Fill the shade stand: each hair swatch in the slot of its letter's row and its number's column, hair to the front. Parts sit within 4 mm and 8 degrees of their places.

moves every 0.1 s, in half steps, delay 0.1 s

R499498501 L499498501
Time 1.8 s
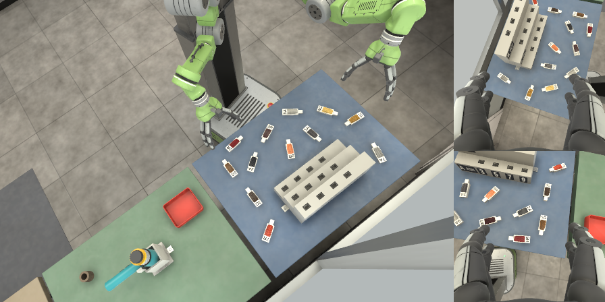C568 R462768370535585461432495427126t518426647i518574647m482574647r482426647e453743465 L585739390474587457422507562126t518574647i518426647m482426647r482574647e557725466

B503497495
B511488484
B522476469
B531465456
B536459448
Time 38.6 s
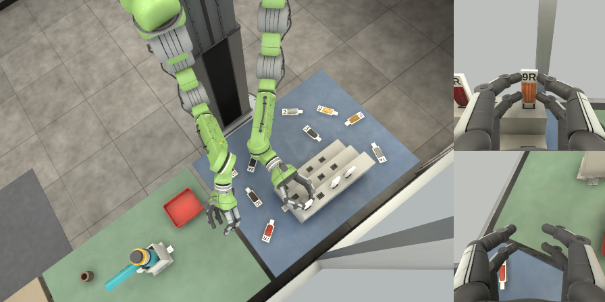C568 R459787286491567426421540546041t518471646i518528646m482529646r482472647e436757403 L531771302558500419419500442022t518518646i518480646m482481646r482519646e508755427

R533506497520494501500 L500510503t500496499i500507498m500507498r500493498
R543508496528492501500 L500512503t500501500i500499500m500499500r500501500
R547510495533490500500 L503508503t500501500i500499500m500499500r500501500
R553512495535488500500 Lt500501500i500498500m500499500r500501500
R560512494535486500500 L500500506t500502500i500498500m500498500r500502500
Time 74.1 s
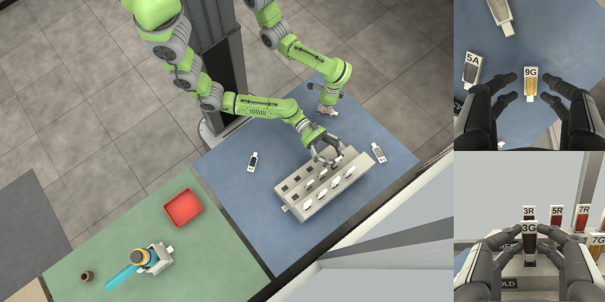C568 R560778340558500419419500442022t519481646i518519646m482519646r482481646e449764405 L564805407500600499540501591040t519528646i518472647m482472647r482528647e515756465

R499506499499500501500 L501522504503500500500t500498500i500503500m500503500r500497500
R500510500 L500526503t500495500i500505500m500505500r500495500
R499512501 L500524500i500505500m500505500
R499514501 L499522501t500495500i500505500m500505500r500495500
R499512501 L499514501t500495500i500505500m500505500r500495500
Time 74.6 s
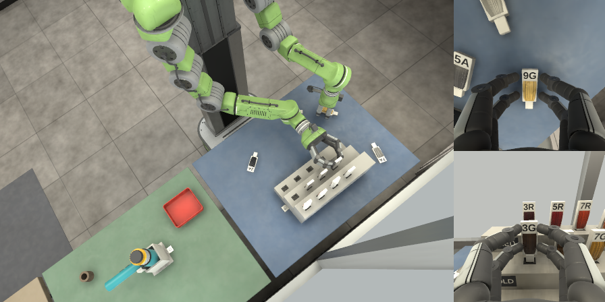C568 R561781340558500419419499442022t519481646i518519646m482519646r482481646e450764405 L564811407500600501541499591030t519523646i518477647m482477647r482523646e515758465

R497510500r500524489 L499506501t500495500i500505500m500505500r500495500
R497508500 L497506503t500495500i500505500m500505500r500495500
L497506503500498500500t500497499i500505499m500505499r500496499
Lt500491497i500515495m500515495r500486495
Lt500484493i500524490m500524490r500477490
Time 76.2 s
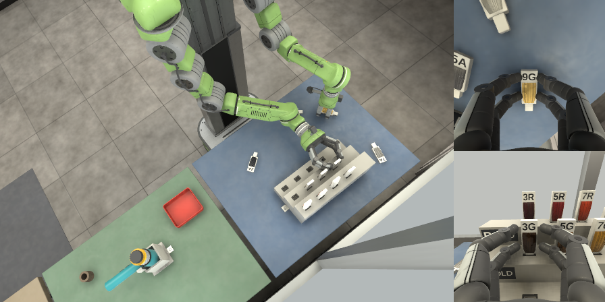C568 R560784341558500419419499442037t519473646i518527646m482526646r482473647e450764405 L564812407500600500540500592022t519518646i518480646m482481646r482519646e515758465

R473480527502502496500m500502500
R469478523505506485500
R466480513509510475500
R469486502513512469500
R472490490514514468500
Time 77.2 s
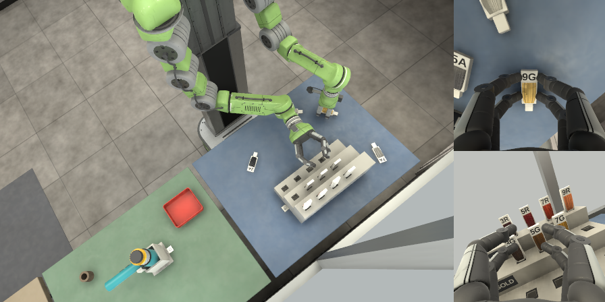C568 R544777340541495409419544461040t519472646i518528646m482529646r482471647e443765407 L564812407500600500540500592022t519518646i518480646m482481646r482519646e515758465

R464488476514516468500 L496484493
R463488475514516468500 L494470479497498503500
R463486475515516467500 L489462467493492501500
R461486476515516467500 L485460457486486499500
R463486477515516467500 L481464447479478498500
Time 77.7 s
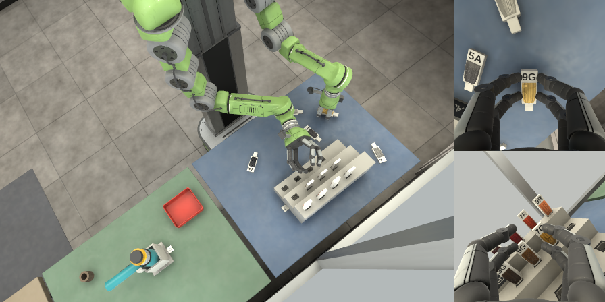C568 R535775333527498404433571480040t519472646i518528646m482529646r482471647e442765407 L563806402499600497537503593022t519518646i518480646m482481646r482519646e516756463

R464488476514516468500 L478478441473474500500
R464488476514516468500 L478490438470474503500
R464488476514516468500 L480494443469476504500
R466488475515516467500 L482490448469474507500
R464488473515516467500 L483490455468474510500
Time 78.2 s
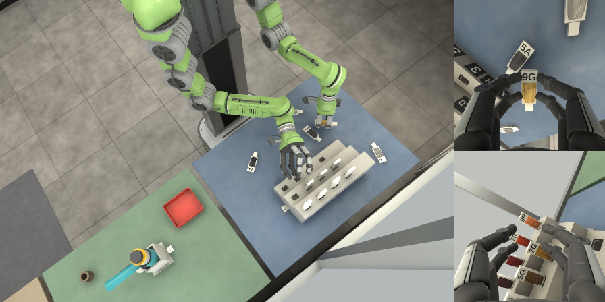C568 R525772326514506401455590499040t519472646i518528646m482529646r482471647e441765406 L558801385500596473515527595022t519518646i518480646m482481646r482519646e515757465

R463486475517516468500 L486488461470474512500
R464486476515514469500 L487486468471476513500
R466488475514514468500 L488484470470476514500
R466490475515516467500 L488484473470474514500
R467488473515516467500 L488484475471474516500
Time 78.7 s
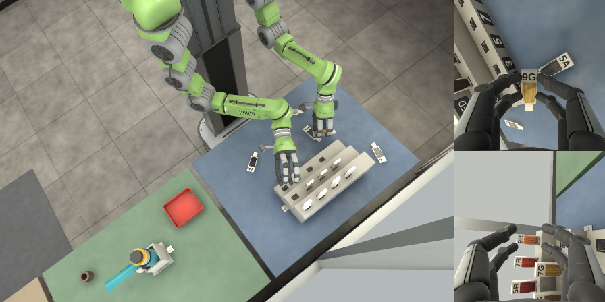C568 R516769319504518402485597517040t519472646i518528646m482529646r482471647e441765406 L555797375499586448489551585022t519518646i518480646m482481646r482519646e511758470

R467486473515516467500 L487482477471476516500
R466488475515516467500 L487482477471476516500
R466488475515516469500 L485482475470476514500
R466488475515516469500 L484484477470478514500
R464488473514516468500 L483482475470480514500
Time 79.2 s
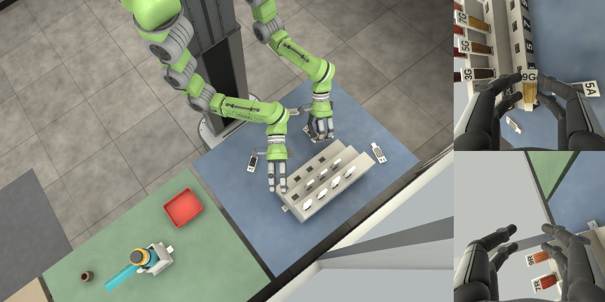C568 R507767312497532405517594531040t519472646i518528646m482529646r482471647e441764404 L552793367502569428463567564022t519518646i518480646m482481646r482519646e507758477

R464486473515516467500 L480484475468480516500
R464488473515516467500 L477484472467480514500
R464486473515516467500 L474484472466482513500
R461486473514514468500 L473484471464484514500
R461486473514514468500 L471488469464486514500
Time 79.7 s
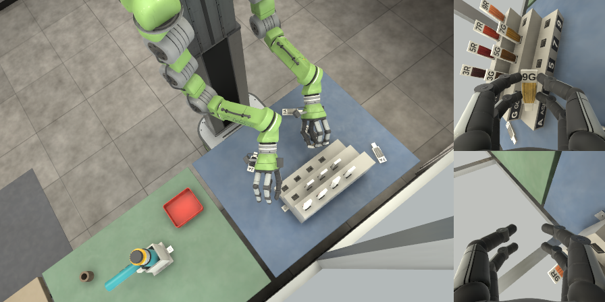C568 R498764304496546411549578538040t519472646i518528646m482529646r482471647e442763402 L546788359508546412445576535022t519518646i518480646m482481646r482519646e505759484

R461488473517516468500 L469488466463488513500
R463488472517516468500 L467486465463488513500
R464488473514516468500 L466488463463490516500
R467488476514514468500 L465488459463490516500
R471488480515514467500 L462488456470488520500
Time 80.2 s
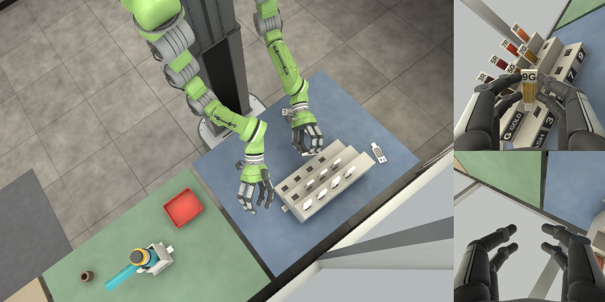C568 R488762297500558419574554539040t519472646i518528646m482529646r482471647e443762397 L538784349514517402432573503022t519518646i518480646m482481646r482519646e510762483

R477490484515514469500 L458486452474484524500
R483494491514514474500 L454484450476482527500
R489494494511510479500 L455484449479482530500
R494496497505506487500 L460484447480482532500
L464484446482480530500
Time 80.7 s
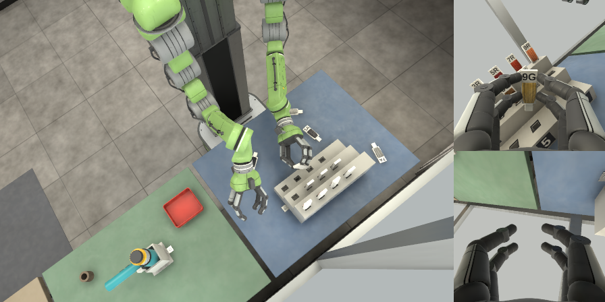C568 R484760293506567426589530535040t519472646i518528646m482529646r482471647e444761393 L528781336527500404418553477022t519518646i518480646m482481646r482519646e515761469

L467484444482480530500
L472482444483482532500
L479482445486482532500
L488484446486480532500
L496492452487480531500
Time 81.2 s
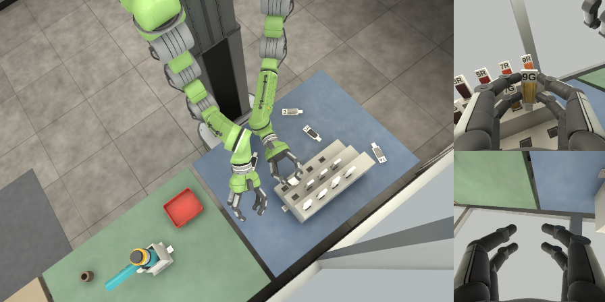C568 R484760293506567426589530535040t519472646i518528646m482529646r482471647e444761393 L521777321544496410413524456022t519518646i518480646m482481646r482519646e510759447

L503498462489480529500
L508504476493484525500
L510504485495486518500
L509506495497492511500
L503504500
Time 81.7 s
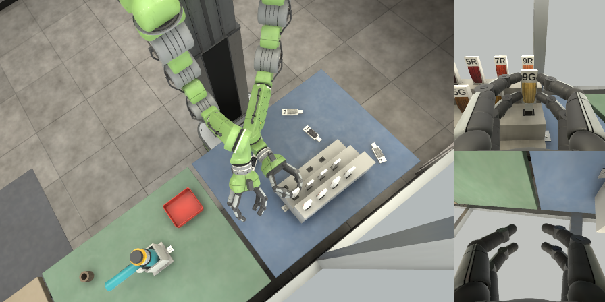C568 R483760293506567426589530535040t519472646i518528646m482529646r482471647e444761393 L522777313558500419419501442022t519518646i518480646m482481646r482519646e506756435

hold
hold
R500498503
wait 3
R501498504 L501498504
R503498506
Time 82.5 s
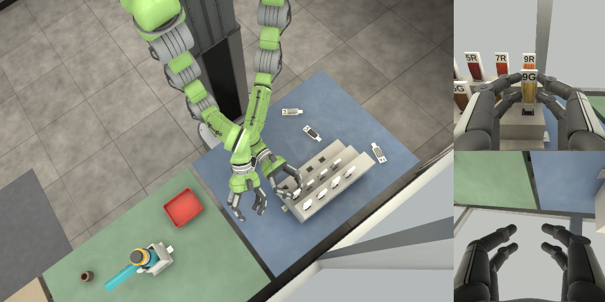C568 R483760293506567426589530535040t519472646i518528646m482529646r482471647e444761393 L523778313558500419419500442022t519518646i518480646m482481646r482519646e506756435

L503498503
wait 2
L500498503
hold
L500500503501500499500
L500504503
L500508503
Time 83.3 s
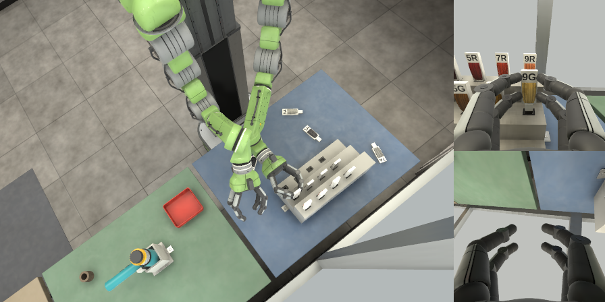C568 R484760294506567426589530535040t519472646i518528646m482529646r482471647e444761393 L523779313558501419419501442022t519518646i518480646m482481646r482519646e506756435

L500512503
L500514503
L500512503
L500508503
L500504503
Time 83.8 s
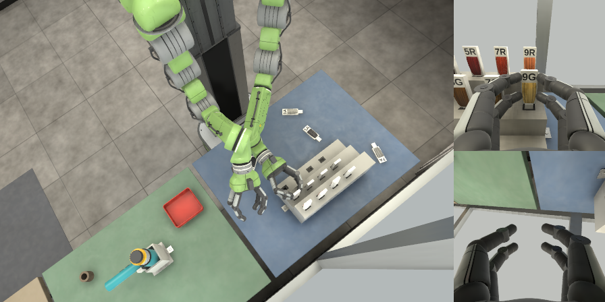C568 R484760294506567426589530535040t519472646i518528646m482529646r482471647e444761393 L523782313558501419419501442022t519518646i518480646m482481646r482519646e506756434

hold
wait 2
L501504504t500491497i500513496m500513496r500487496
L501510504t500501500i500501500m500501500r500499500
L500512503i500499500m500499500r500501500
L501508501t500501500i500499500m500499500r500501500
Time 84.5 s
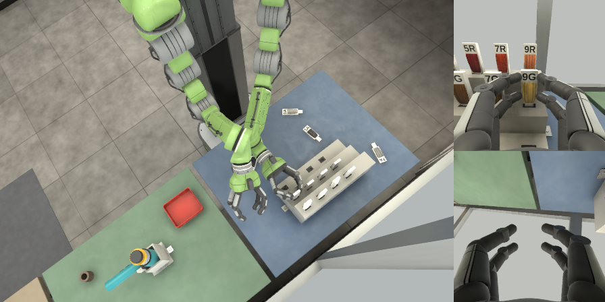C568 R484760294506567426589530535040t519472646i518528646m482529646r482471647e444761393 L523784313558500419419501442024t519520646i518479646m482480646r482520646e505756434

Lt500501500i500498500m500498500r500501500
L500500503t500502500i500498500m500498500r500502500
L495494510497502500500t500507500i500493500m500494500r500507500
L491490517i500495500m500494500
L488486528493502501500i500496500
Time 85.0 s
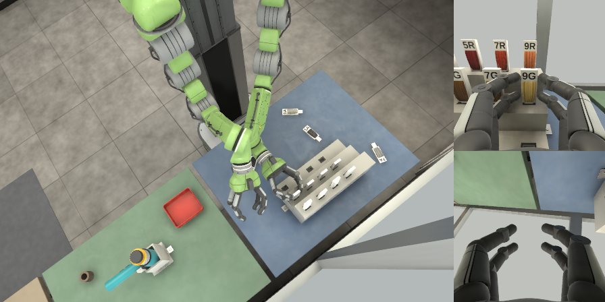C568 R484760294506567426589530535040t519472646i518528646m482529646r482471647e444761393 L522784314558500418418500442035t519525646i518474647m482475647r482525646e506757435

L487482536489502502500
L496482542483498505500
L508486547478492509500
L521494543477490516500
L534500537478488523500
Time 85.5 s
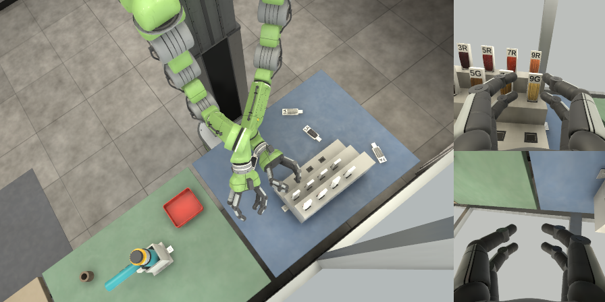C568 R484760294507567426589530535040t519472646i518528646m482529646r482471647e444761393 L522780324560492420420488441040t519528646i518472647m482472647r482528646e507760444

L542502537476486527500
L547504541476484527500
L551504546476484527500
L552504547476484527500
L552500547475484526500
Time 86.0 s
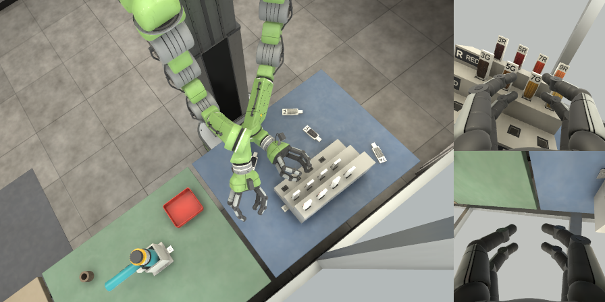C568 R484760294507567426589530535040t519472646i518528646m482529646r482471647e444761393 L534782334571493430435457438040t519528646i518472647m482472647r482528646e510761449

L553500549474484524500
L553502549474484524500
L552502550474484524500
L552502550474482524500
R501498504501498501500 L552500550474482524500
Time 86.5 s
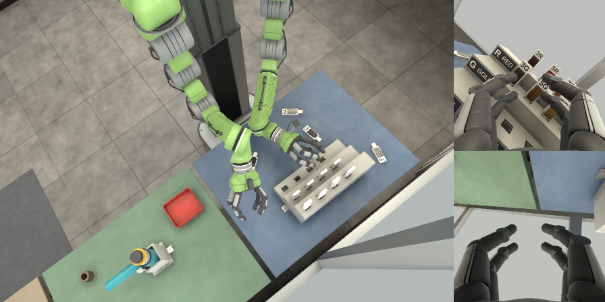C568 R484760294506567426589530535040t519472646i518528646m482529646r482471647e444761393 L548782347581496442456430444040t519528646i518472647m482472647r482528646e512763456

R505502514504496502500 L552500550472484523500
R510508529507492505500 L552502553472484523500
R517512547510486507500 L552500553472482523500
R520516560514482509500 L550500551472482523500
R527522576515480510500 L550500551474482522500
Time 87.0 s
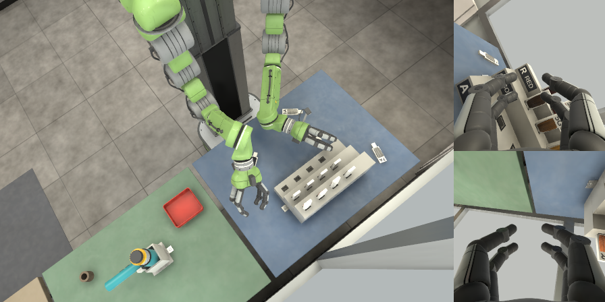C568 R487763301509571431585531543040t519472646i518528646m482529646r482471647e443761396 L562783361589502455482411459040t519528646i518472647m482472647r482528646e514763464

R532524588518478511500 L552500550472482520500
R535526593518480511500 L550500549472482520500
R537528596517480509500 L549500550472480520500
R539530598515480510500 L550500549472480520500
R536530598518478511500 L549500547471480519500
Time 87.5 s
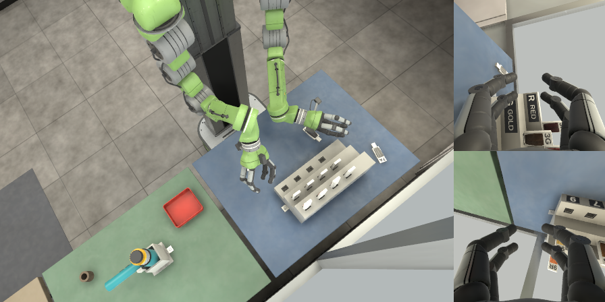C568 R496770324514582444572531562040t519472646i518528646m482529646r482471647e440761403 L576784374595510469505402482040t519528646i518472647m482472647r482528646e514763469

R536532598518478511500 L549500547471480519500
R536532598518478511500 L549500547471482519500
R536532598518478511500 L550500549471482519500
R537532596518476511500 L549500547472480517500
R537534596518476511500 L549500547472480517500
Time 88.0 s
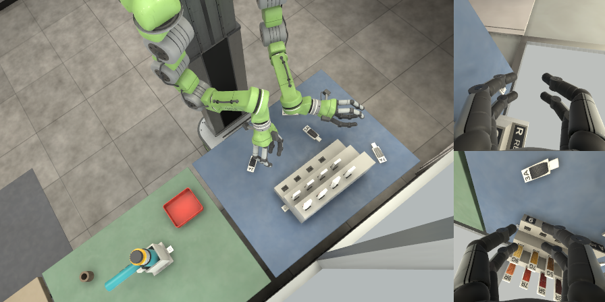C568 R505778350514590460555527579040t519472646i518528646m482529646r482471647e438761406 L590784387596521481523403511040t519528646i518472647m482472647r482528646e513762473

R537532596518478511500 L549502547471480519500
R539532598518478511500 L549500547471480519500
R537532599518478511500 L549500547472478517500
R537530599518478511500 L550500549472478517500
R537528599517478509500 L549500547472480517500
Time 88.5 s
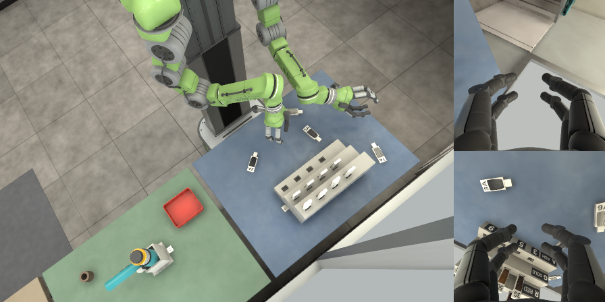C568 R515787376511597476535519592040t519472646i518528646m482529646r482471647e441760407 L603785399594533492534415540040t519528646i518472647m482472647r482528646e511762473

R537530596517478509500 L548500549472478517500
R536536595518478511500 L550500549471478516500
R533540586519478512500 L550500549471478516500
R530542576521478511500 L550500549474478516500
R523538558517480509500 L549498547474478516500
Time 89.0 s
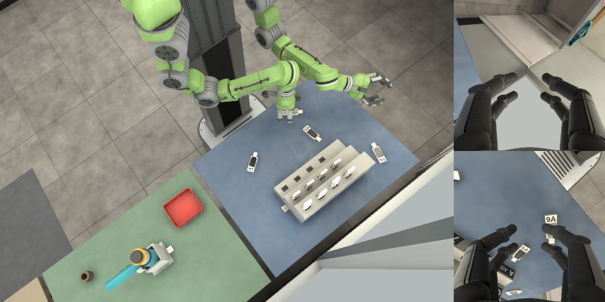C568 R525797401503600492514507599040t519472646i518528646m482529646r482471647e450760408 L617786412588547499535435567040t519528646i518472647m482472647r482528646e511761469

R517532539511486506500 L549500547474476516500
R508524523508492503500 L546500544472476517500
R501516507 L541498541471478516500
L533498535471480516500
R497502500 L524498526473480515500
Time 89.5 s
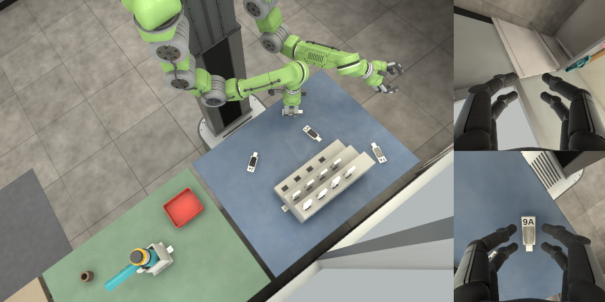C568 R528804408499600500505500600040t519472646i518528646m482529646r482471647e453760408 L630787424580560503527460587040t519528646i518472647m482472647r482528646e517761464

L516496518475484512500
L509496513481488509500
hold
L499498501497498503500
hold
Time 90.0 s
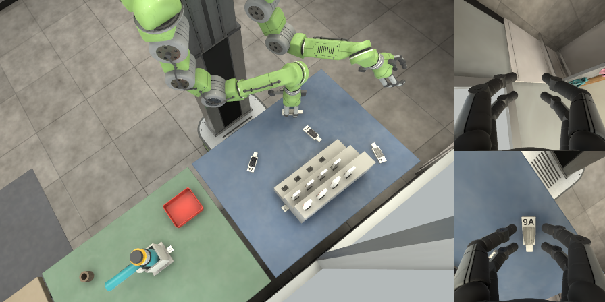C568 R528804408500600500505500600040t519472646i518528646m482529646r482471647e453760408 L633787427574567501520477595040t519528646i518472647m482472647r482528646e520760463

hold
hold
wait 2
R494500497 L494498500
hold
hold
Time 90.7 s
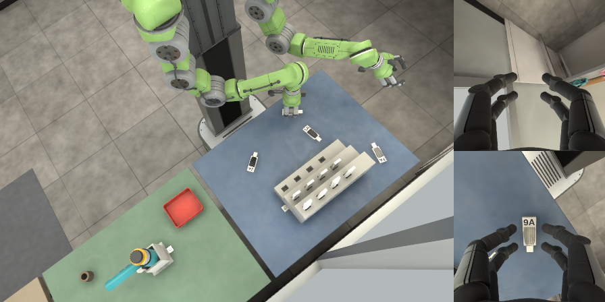C568 R527804408500600501505500600040t519472646i518528646m482529646r482471647e453761408 L633787427574567501520477595040t519528646i518472647m482472647r482528646e520760463

hold
R499512501
R499526501499500499500t500502500i500498500m500498500r500503499
R496530501t500504500i500496500m500496500r500506499
R496526501i500496500r500505500
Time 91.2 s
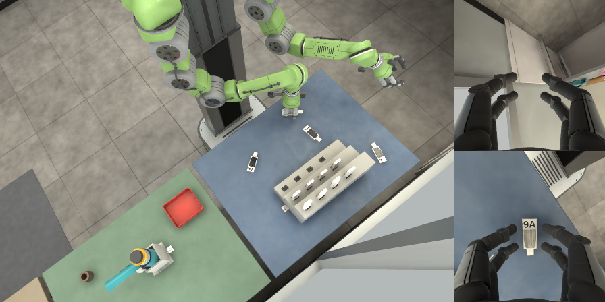C568 R527809408500600500505500600036t519474646i518527646m482527646r482474646e452762408 L633787427574567501520477595040t519528646i518472647m482472647r482528646e520760463

R497520500t500504500i500496500m500496500r500504500
R497514500t500504500i500496500m500496500r500504500
R497508500t500504500i500496500m500496500r500504500
Rt500504500i500496500m500496500r500504500
Rt500504500m500496500r500504500
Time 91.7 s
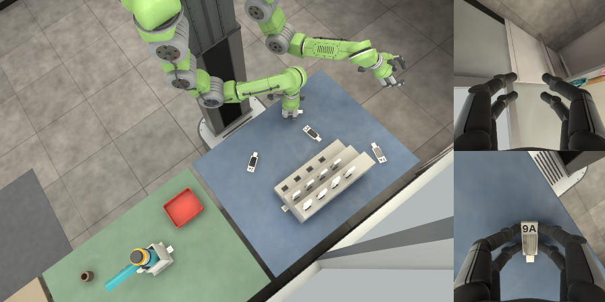C568 R527812408500600500505500600026t519480646i518522646m482522646r482479646e451762408 L633787427574567501520477595040t519528646i518472647m482472647r482528646e520760463

Rt500499500i500501500m500499500r500504500
Rt500503499i500494499m500495499r500505499
Rt500510497i500484495m500484495r500515495
R497502500t500517493i500475490m500475490r500523490
R496496498499500501500t500518493i500475490m500475489r500525489
R496486496497498503500
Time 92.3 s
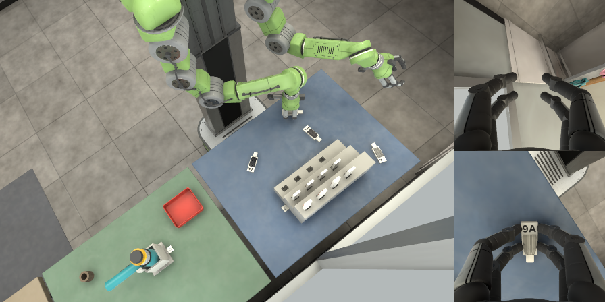C568 R527812408500600500506500600022t519482646i518520646m482519646r482481646e451762408 L633787427574567501520477595040t519528646i518472647m482472647r482528646e520761463

R496470490490492504500t500517493
R496462484486486508500i500476490
R494462479480480511500
R494468473477476513500
R493478469474474513500
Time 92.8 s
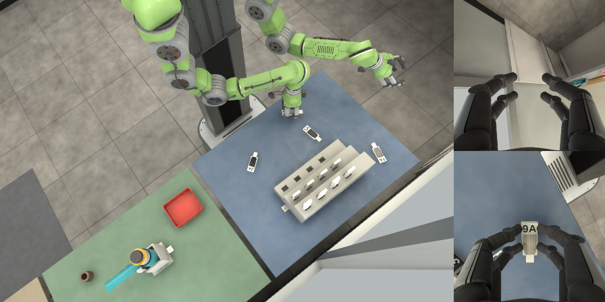C568 R526803402494599485491514599022t519482646i518520646m482519646r482481646e455759409 L633787427574567501520477595040t519528646i518472647m482472647r482528646e520760463

R493488463473474515500
R492494459473474515500
R490494454474474513500
R489492453474474513500
R489492453473474515500 L496498498
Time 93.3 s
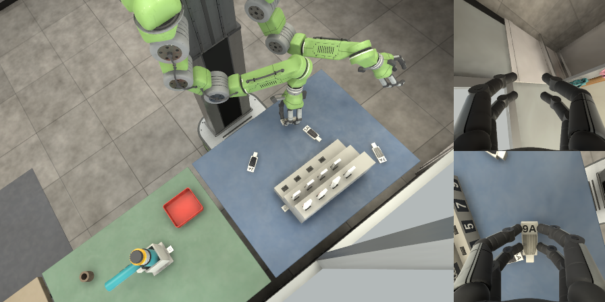C568 R524801390488591460465534587022t519482646i518520646m482519646r482481646e456756410 L633787427574567501520477595040t519528646i518472647m482472647r482528646e520760463

R489490453473472515500 L482500492501504504500
R489488453474472513500 L465502483504506510500
R489486453474474513500 L449502474505510517500
R489486456474474513500 L436504469505512523500
R489488456474474513500 L422506460505514526500
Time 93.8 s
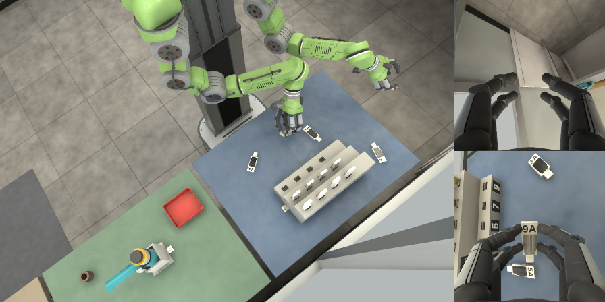C568 R522797377490577437441546566022t519482646i518520646m482519646r482481646e452757410 L623788422566575498529477593040t519528646i518472647m482472647r482528646e518760463

R490488454474474513500 L413508456506514524500
R490488454474474513500 L407508453505516523500
R488488454474472513500 L401510449505516523500
R488490454473472512500 L401510449506516524500
R489490456473474512500 L401512449506516527500
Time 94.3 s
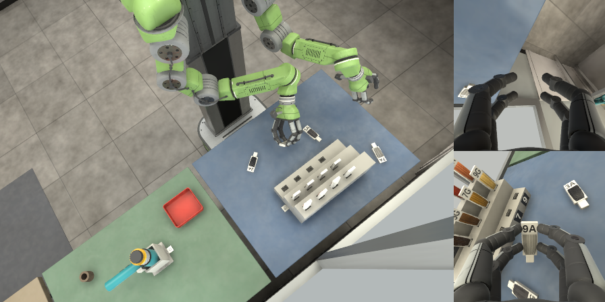C568 R520794364499560420422550538022t519482646i518520646m482519646r482481646e444759409 L599791409549587495546480586040t519528646i518472647m482472647r482528646e516758465

R489492456473474515500 L401514449506516527500
R489492456474474513500 L401512449506516527500
R489492456474472513500 L401512449505516526500
R489492456473472512500 L401510449505516526500
R488492454473474512500 L403512451506516524500
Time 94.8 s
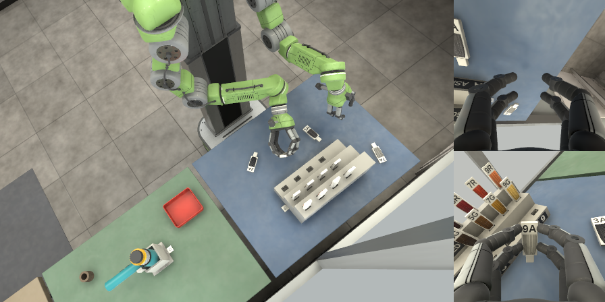C568 R519791352514540409410544505022t519482646i518520646m482519646r482481646e433761408 L573795396527596494561487578040t519528646i518472647m482472647r482528646e517756462

R486492453471474513500 L404516450505516526500
R488490451473474515500e473502503 L410524453506516527500e508490473
R488490451473474515500e456502511 L420528457506514527500
R489488450473474512500e458502517 L436526466506512524500
R488488449474474513500 L451524477504510519500
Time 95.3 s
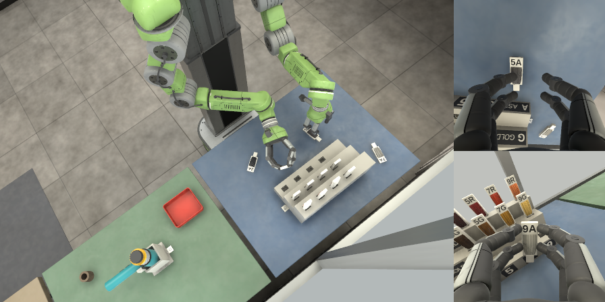C568 R516789338532520407408530475022t519482646i518520646m482519646r482481646e422761410 L550801384505600499573497569040t519528646i518472647m482472647r482528646e519755455

R489488450474474513500 L472518488501506510500
R490492454473474515500 L489514497501502504500
R493498460471474513500 L499506501
R493502466473474515500 L501502501
R494506476478478512500
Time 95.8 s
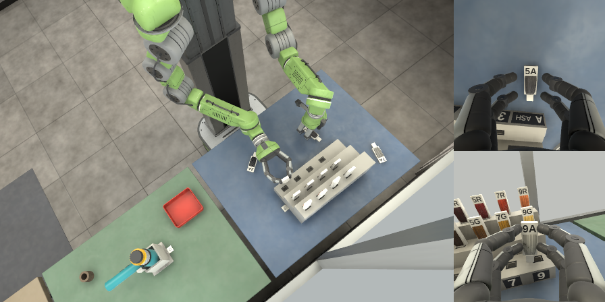C568 R515787327552504414415508449022t519482646i518520646m482519646r482481646e419762417 L547805383500600500575500567040t519528646i518472647m482472647r482528646e519756453

R495506483484482509500
R498508491490490507500
R499506499
hold
hold
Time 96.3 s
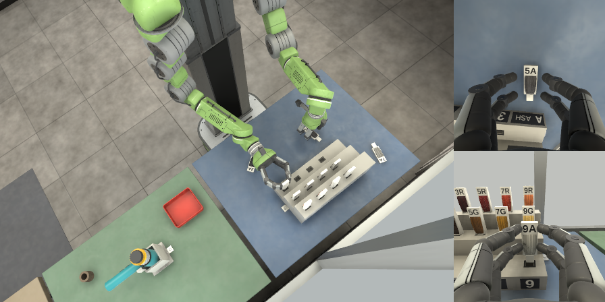C568 R515789324558500419419500442022t519482646i518520646m482519646r482481646e420763419 L547805382500600500575500567040t519528646i518472647m482472647r482528646e519756453

hold
hold
hold
R500498503 L500500503
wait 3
R501500501 L500510503
R501504501497498500500 L501522504t500498500i500503500m500503500r500497500
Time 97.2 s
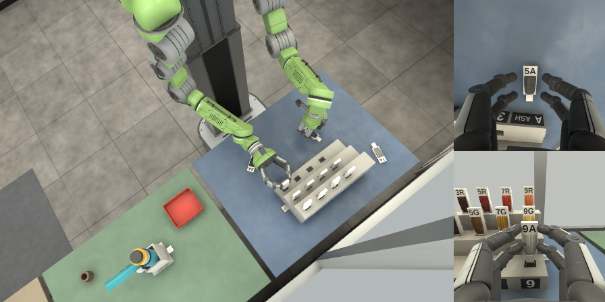C568 R515789324558500419419500442022t519482646i518520646m482519646r482481646e420763419 L547805383500600500575500567040t519528646i518472647m482472647r482528646e519756454

R500508500 L501528504501500501500t500495500i500505500m500505500r500495500
R499512501 L500526503i500505500m500505500
R499514501 L500520503t500495500i500505500m500505500r500495500
R500512503 L499514501t500496500i500505500m500505500r500495500
R499508501 L499508501t500496500i500505500m500505500r500495500
